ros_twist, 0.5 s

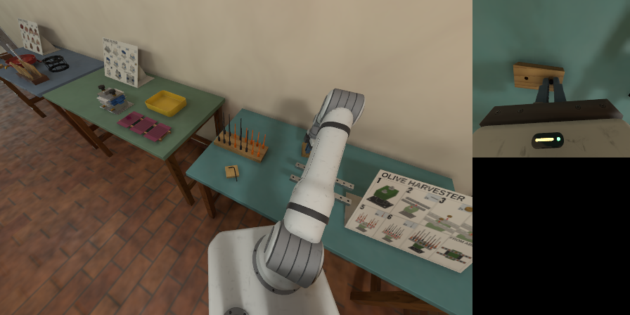R 604 -355 38, 0 -1 -100, -99 15 0, 9. Base. Camera -2 141 808, 61 -7 -79, -12 -99 0

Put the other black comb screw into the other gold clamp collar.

twist: {linear: {x: -0.029, y: 0.007, z: 0.100}, angular: {x: 0.00, y: 0.00, z: 0.00}}
gripper: {position: 0.000}
cmd_vel: {linear: {x: 0.000, y: 0.000}, angular: {z: 0.000}}
